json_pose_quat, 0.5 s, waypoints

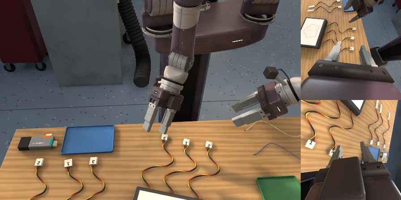R 370 -280 89, 47 -46 -75, 16 -80 58, 58. L 437 -57 169, -25 -72 -64, -89 43 -14, 57. Camera 869 -406 707, -70 16 -69, 22 98 -1
{"right": {"position": [0.370, -0.280, 0.089], "rotation": [0.282, 0.925, 0.147, 0.208], "gripper": 0.058}, "left": {"position": [0.437, -0.057, 0.169], "rotation": [0.319, 0.458, -0.783, 0.276], "gripper": 0.057}}

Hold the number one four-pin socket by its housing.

{"right": {"position": [0.370, -0.182, 0.069], "rotation": [0.126, 0.942, -0.133, 0.280], "gripper": 0.050}, "left": {"position": [0.478, -0.088, 0.149], "rotation": [0.253, 0.264, -0.907, 0.211], "gripper": 0.049}}
